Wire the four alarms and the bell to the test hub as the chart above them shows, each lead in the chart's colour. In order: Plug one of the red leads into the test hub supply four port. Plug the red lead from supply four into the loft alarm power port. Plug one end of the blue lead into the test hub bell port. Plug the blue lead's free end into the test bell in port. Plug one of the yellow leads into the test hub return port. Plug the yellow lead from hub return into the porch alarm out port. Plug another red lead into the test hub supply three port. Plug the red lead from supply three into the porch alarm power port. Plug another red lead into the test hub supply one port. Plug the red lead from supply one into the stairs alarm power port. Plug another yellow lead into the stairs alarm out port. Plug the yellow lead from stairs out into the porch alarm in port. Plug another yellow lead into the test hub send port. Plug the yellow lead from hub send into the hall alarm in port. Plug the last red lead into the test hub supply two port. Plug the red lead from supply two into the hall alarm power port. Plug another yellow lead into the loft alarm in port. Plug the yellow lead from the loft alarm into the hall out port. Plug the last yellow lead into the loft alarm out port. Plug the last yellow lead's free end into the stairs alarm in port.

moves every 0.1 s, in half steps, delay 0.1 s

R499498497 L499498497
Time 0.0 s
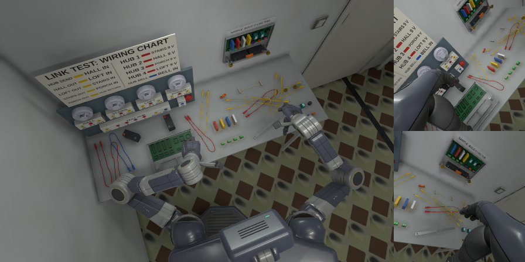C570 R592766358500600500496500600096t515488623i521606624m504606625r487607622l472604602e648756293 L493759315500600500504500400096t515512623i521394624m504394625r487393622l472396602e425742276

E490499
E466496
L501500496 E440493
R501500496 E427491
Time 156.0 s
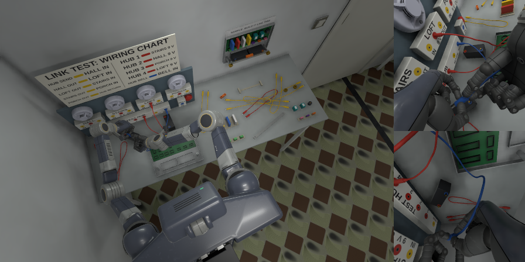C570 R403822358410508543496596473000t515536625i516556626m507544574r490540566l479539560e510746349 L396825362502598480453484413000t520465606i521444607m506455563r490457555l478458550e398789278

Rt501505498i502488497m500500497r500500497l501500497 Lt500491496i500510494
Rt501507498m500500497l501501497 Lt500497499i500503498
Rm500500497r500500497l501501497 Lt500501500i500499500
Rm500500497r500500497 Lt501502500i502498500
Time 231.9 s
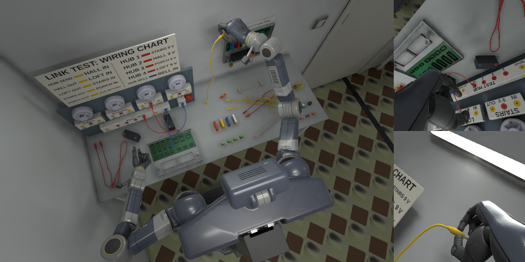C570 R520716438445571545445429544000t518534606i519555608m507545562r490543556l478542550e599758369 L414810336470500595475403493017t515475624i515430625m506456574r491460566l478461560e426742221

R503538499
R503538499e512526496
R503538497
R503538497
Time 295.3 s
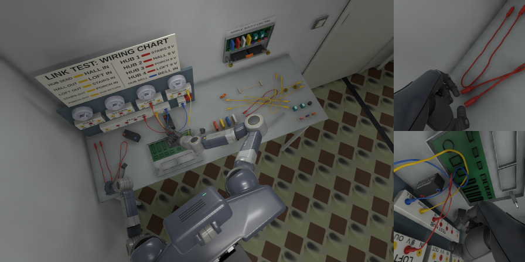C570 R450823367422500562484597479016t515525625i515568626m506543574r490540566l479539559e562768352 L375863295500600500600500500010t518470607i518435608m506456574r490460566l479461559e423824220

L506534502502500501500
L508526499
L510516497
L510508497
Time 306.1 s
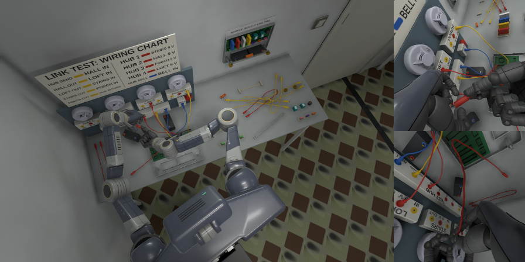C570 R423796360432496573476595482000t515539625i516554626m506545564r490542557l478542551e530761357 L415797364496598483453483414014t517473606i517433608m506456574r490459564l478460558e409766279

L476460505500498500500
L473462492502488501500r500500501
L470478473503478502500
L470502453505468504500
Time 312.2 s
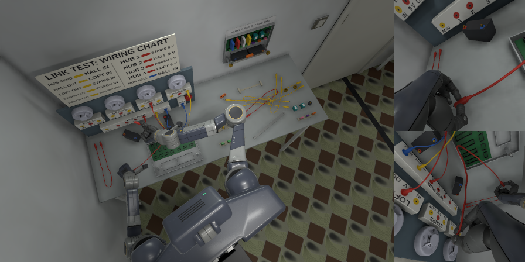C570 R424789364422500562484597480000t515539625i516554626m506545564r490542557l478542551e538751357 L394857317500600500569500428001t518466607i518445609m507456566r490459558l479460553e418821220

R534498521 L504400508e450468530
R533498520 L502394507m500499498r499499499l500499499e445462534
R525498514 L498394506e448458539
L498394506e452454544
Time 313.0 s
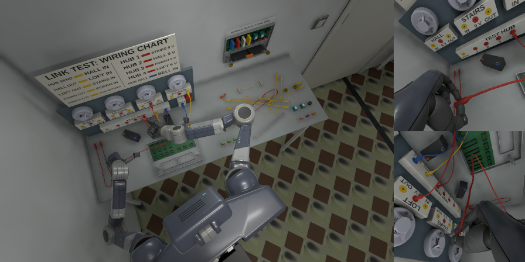C570 R431789368422500562484597480000t515539625i516554626m506545564r490542557l478542551e546750357 L394814321500600499567500426001t517466607i518445609m507455563r490457556l478458551e400806234

L495444534493542500500
L493458540493552500500
L490468543492560497500
L491470546492564497500
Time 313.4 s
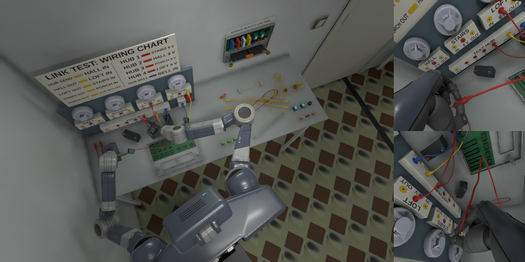C570 R431789368422500562484597480000t515539625i516554626m506545564r490542557l478542551e546750357 L392802330500600493533493406001t518466607i519445609m507455563r490457556l478458551e393792244

L491470546491564498500
L492470544493562500500
L492472544493562500500
L493472542493560500500
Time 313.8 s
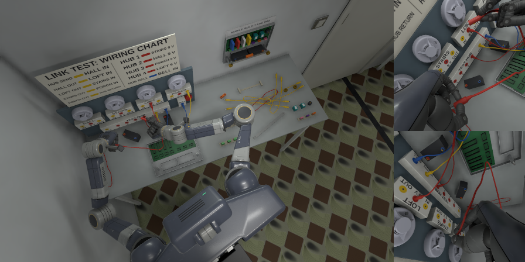C570 R431789368422500562484597480000t515539625i516554626m506545564r490542557l478542551e546750357 L390796340496599487486486402001t518466607i519445609m507455563r490457556l478458551e392779255

L494474538494556498500
L497480528496542499500
L498486516497526500500
L499494504499512502500
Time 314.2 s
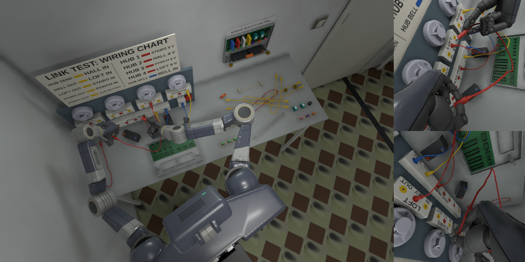C570 R431789369422500562484597480000t515539625i516554626m506545564r490542557l478542551e546750357 L389791347492598484455482413001t518466607i519445609m507455563r490457556l478458551e396767266

L500498497500504500500
hold
hold
hold
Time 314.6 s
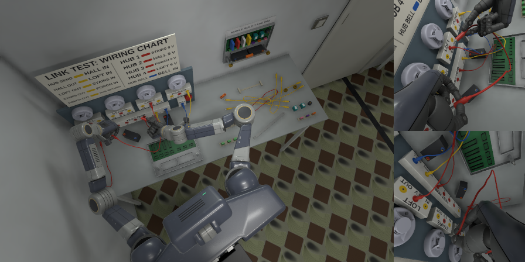C570 R431789368422500562484597480000t515539625i516554626m506545564r490542557l478542551e546750357 L389791347492598484453483413001t518466607i519445609m507455563r490457556l478458551e397766266

hold
hold
L501500496
hold
L501500498
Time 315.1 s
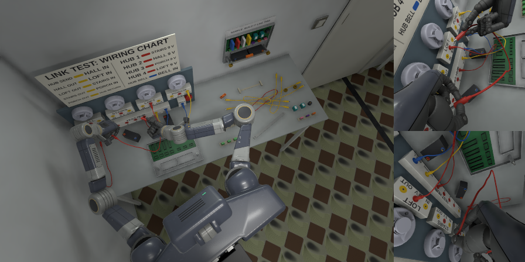C570 R431789368422500562484597480000t515539625i516554626m506545564r490542557l478542551e546750357 L389791347492598484453482413001t518466607i519445609m507455563r490457556l478458551e396767266

hold
hold
hold
hold
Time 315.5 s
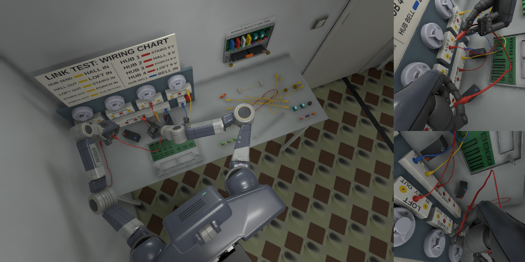C570 R431789368422500562484597480000t515539625i516554626m506545564r490542557l478542551e546750357 L389791347492598484453482413001t518466607i519445609m507455563r490457556l478458551e397767266

hold
hold
hold
R496508495494504505500 L498512493
R490518493486508512500 L491532488
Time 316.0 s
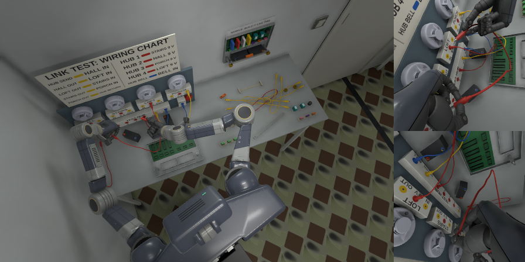C570 R431790368423501563482596478000t515539625i516554626m506545564r490542557l478542551e546752357 L388792347492598484453482413001t518466607i519445609m507455563r490457556l478458551e396767266

R480534493477514520500 L482558481e492530481
R473548490467522528500 L475580476e491540476
R468558486462526531500 L471592476e495546474
R466560485459528534500 L471596476
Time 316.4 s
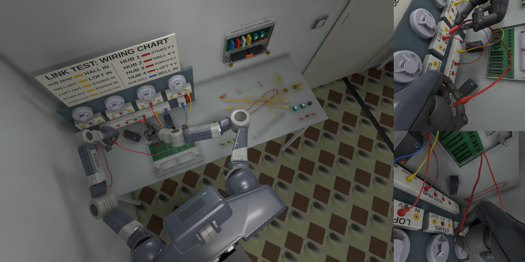C570 R425800367433503574460583461000t515539625i516554626m506545564r490542557l478542551e542772356 L383809343492598484453482413001t518466607i519445609m507455563r490457556l478458551e395776260

R466560485458528536500 L472594474
R467558488458526536500 L476586475
R467558488458526536500 L482562481
R467558488459528534500 L490538487
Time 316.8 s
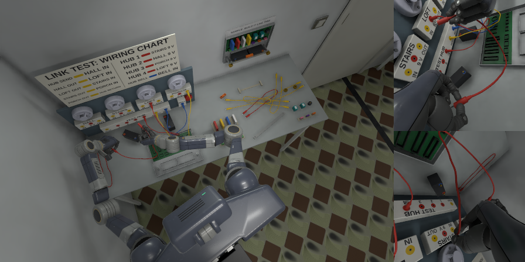C570 R418814365448513584432553450000t515538625i516554626m506545564r490542557l478542551e537797345 L377827339492598484453482413001t518466607i519445609m507455563r490457556l478458551e395785256

R467558488459528534500 L495518494
R468558489458526536500
R469556492461526536500 L504498498
R470556497464524531500
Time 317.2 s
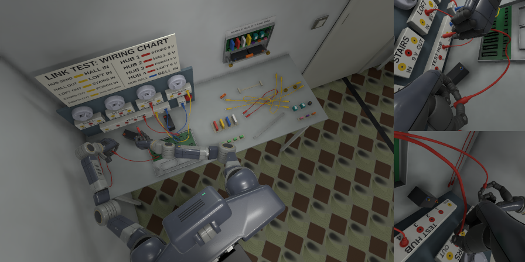C570 R412826364460527587414521454000t515538625i516554626m506545564r490542557l478542551e532812332 L376830338492598484453483413001t518466607i519445609m507455563r490457556l478458551e396786255

R473554510475518524500
R476548525485510516500
R480542537494504508500
R484540545498500503500
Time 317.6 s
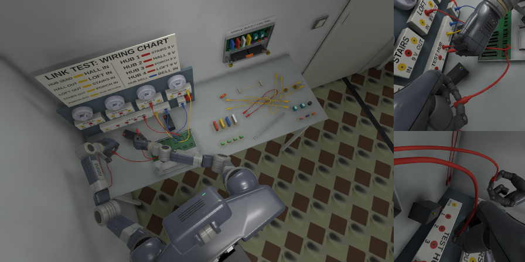C570 R405840368466537586407500463000t515538625i516554626m506545564r490542557l478542551e523819320 L376830338492598484453483413001t518466607i519445609m507455563r490457556l478458551e396786255

R484538545
R486534542
R490524530
R494514518
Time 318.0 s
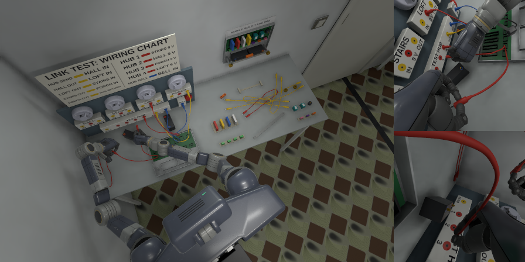C570 R402848377465537586407500463000t515538625i516554626m506545564r490542557l478542551e518817321 L376830338492598484453482413001t518466607i519445609m507455563r490457556l478458551e396786255

hold
R502498501
hold
R503498500
hold
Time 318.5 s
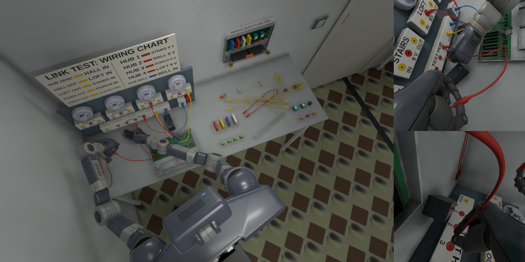C570 R401849378465537586407499463000t515538625i516554626m506545564r490542557l478542551e516816320 L377830338492598484453483413001t518466607i519445609m507455563r490457556l478458551e396786255

hold
hold
hold
R504496501 L504496498
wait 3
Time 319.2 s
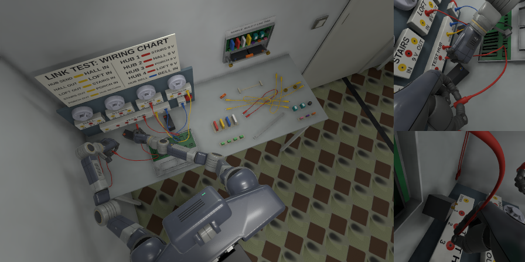C570 R401849378465537586407499463000t515538625i516554626m506545564r490542557l478542551e516816321 L377830338492598484453483413001t518466607i519445609m507455563r490457556l478458551e396786255

hold
hold
hold
hold
L503498500
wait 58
Lt501487493i503514490
hold
hold
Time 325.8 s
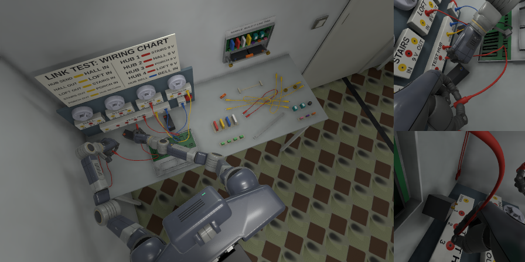C570 R401849378465537586407499463000t515538625i516554626m506545564r490542557l478542551e516816321 L377830338492598484453483413001t518466607i519445609m507455563r490457556l478458551e396786255

hold
hold
hold
hold
hold
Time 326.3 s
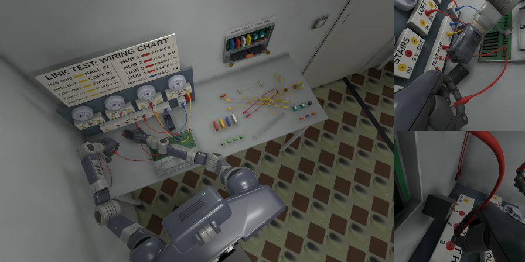C570 R401849378465537586407499463000t515538625i516554626m506545564r490542557l478542551e516816321 L377830338492598484453483413001t518466607i519445609m507455563r490457556l478458551e396786255

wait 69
R500498503504500501500
R498498509508502503500
R496496515511502506500
R498502516511500506500
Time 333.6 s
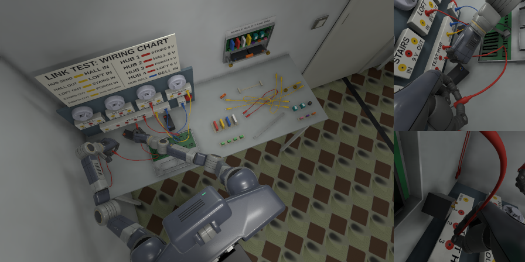C570 R401849380465534587407500463000t515538625i516554626m506545564r490542557l478542551e514817318 L377830338492598484453482413001t518466607i519445609m507455563r490457556l478458551e396786255

R502510511509500502500
R503508510507500500500
R500502510
R500498510
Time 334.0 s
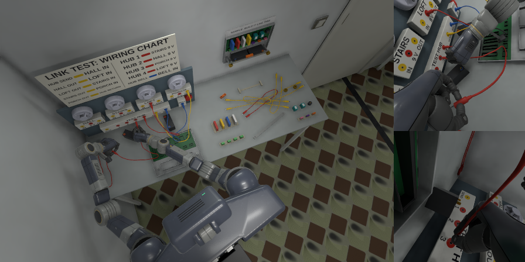C570 R400850383465527589407500463000t515538625i516554626m506545564r490542557l478542551e508819309 L377830338492598484453483413001t518466607i519445609m507455563r490457556l478458551e396786255

R500494510
R501496508
hold
hold
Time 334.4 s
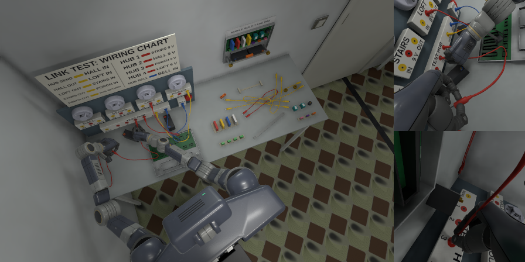C570 R399850385464527589407500463000t515538625i516554626m506545564r490542557l478542551e505818309 L377830338492598484453483413001t518466607i519445609m507455563r490457556l478458551e396786255

hold
R503496502501500498500
R503496502502500494500
R502494504503500492500 Lt502487493
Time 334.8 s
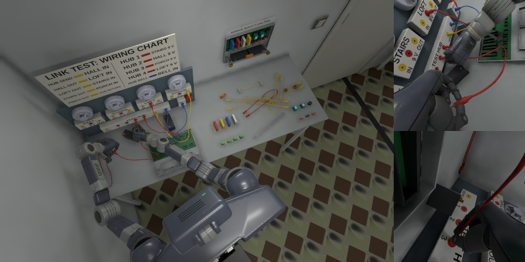C570 R399850385464527590407501463000t515538625i516554626m506545564r490542557l478542551e506818309 L377830338492598484453483413001t518466607i519445609m507455563r490457556l478458551e396786255

R502494504504500491500
R503494502504500488500
R505496504504502488500
R506500505503502490500
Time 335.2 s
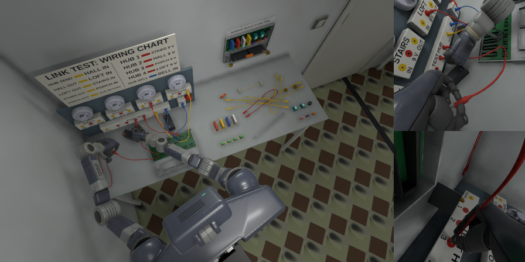C570 R399850385467527590408510463000t515538625i516554626m506545564r490542557l478542551e509815317 L377830338492598484453483413001t518466607i519445608m507455563r490457556l478458551e396786255

R505498504503500492500
hold
hold
hold
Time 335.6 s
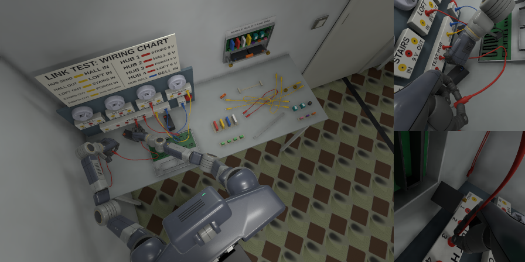C570 R399850385468527591408515463000t515538625i516554626m506545564r490542557l478542551e509814319 L377830338492598484453483413001t518466607i519445608m507455563r490457556l478458551e396786255

R502496507
R501496508
R500496513
R501496518
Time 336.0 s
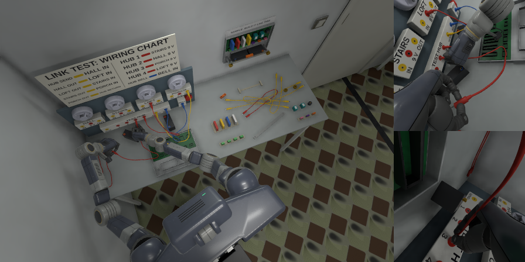C570 R399850385468527591408515463000t515539625i516554626m506545564r490542557l478542551e509814319 L377830338492598484453483413001t518466607i519445608m507455563r490457556l478458551e396786255

R500494523
R501494526
R502492527
R502494524
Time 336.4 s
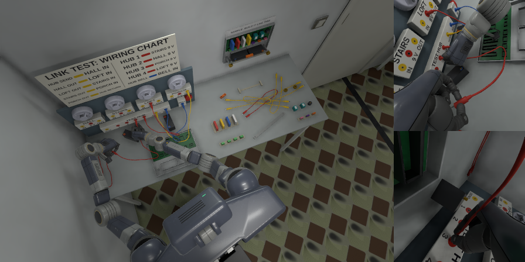C570 R398850387468527591408515463000t516539625i516554626m506545564r490542557l478542551e507812320 L377829337492598485453483413001t518466607i519445608m507455563r490457556l478458551e396786255

hold
hold
hold
R503494510
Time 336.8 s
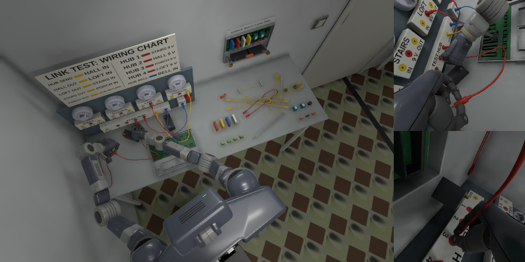C570 R398850387467527591408515463000t516538625i516554626m506545564r490542557l478542551e506812319 L377829338492598485453483413001t518466607i519445608m507455563r490457556l478458551e396786256

R504496501
R505496496
R505496496
R507496498
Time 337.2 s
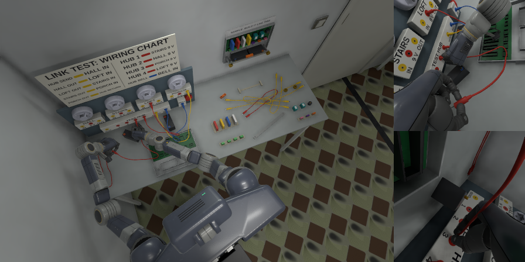C570 R398850387468527591408515463000t515538625i516554626m506545564r490542557l478542551e508813319 L377830338492598484453482413001t518466607i519445608m507455563r490457556l478458551e396786256

hold
R504496498t500508498i501492498r500501500l500500501
Rt500506498i501493498m500499502r500500501l501499502
hold
Rt501502499i501498499m500499504r500500502l501499502
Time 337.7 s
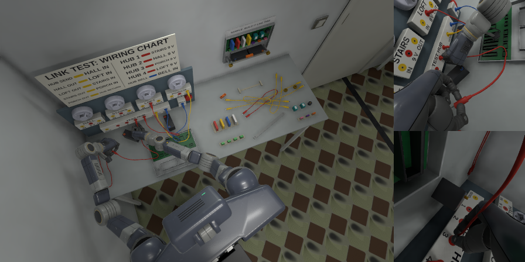C570 R399850387468527591408515463000t514538625i516554626m506544565r490542558l478541553e508813320 L377830338492598484453482413001t518466607i519445608m507455563r490457556l478458551e396786255

Rt501494499i499508500m500500506r500500504l500499504
Rt501488500i499515500m500500506r500499503l500499503
Rt500488499i498515499m500500506r500497504
Rt500492500i499509499m500500502r500498504l500500502
